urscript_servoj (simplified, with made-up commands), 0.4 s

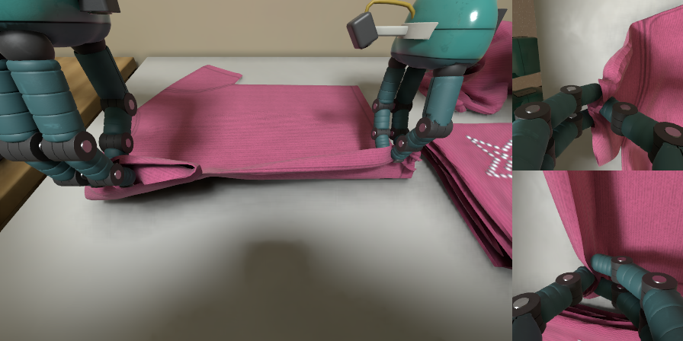R joints 93 56 -97 103 104 -72 61, 381 -170 52, -27 0 -96, 96 -1 -27, 0, tips 0 -11 146, 12 2 147, -12 2 146. L joints 97 55 -93 122 -78 72 81, 303 119 98, -25 0 -97, 97 0 -25, 0, tips 0 9 145, 12 -3 147, -12 -3 147. Torso joints 477. Base. Head 0 49. Camera 186 0 227, 66 0 -75, 0 -100 0
right: servoj([1.6187, 0.9772, -1.6923, 1.8054, 1.8233, -1.2533, 1.0715])
right: rq_move(255)
right: set_thumb([0.000, -0.011, 0.146])
right: set_index([0.012, 0.002, 0.147])
right: set_middle([-0.012, 0.002, 0.146])
left: servoj([1.6881, 0.9675, -1.6150, 2.1247, -1.3537, 1.2636, 1.4162])
left: rq_move(255)
left: set_thumb([0.000, 0.009, 0.145])
left: set_index([0.012, -0.003, 0.147])
left: set_middle([-0.012, -0.003, 0.147])
set_torso([0.477])
set_base([0.000, 0.000, 0.0000])
set_head([-0.0014, 0.8497])

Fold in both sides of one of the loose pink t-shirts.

right: servoj([1.6191, 0.9690, -1.6873, 1.7771, 1.8293, -1.2615, 1.0530])
right: rq_move(254)
right: set_thumb([0.000, 0.020, 0.127])
right: set_index([0.012, -0.023, 0.132])
right: set_middle([-0.012, -0.022, 0.133])
left: servoj([1.7238, 0.9639, -1.6048, 2.0123, -1.2865, 1.3050, 1.3096])
left: set_thumb([0.000, -0.020, 0.127])
left: set_index([0.012, 0.019, 0.133])
left: set_middle([-0.012, 0.020, 0.133])
set_head([0.0011, 0.8484])
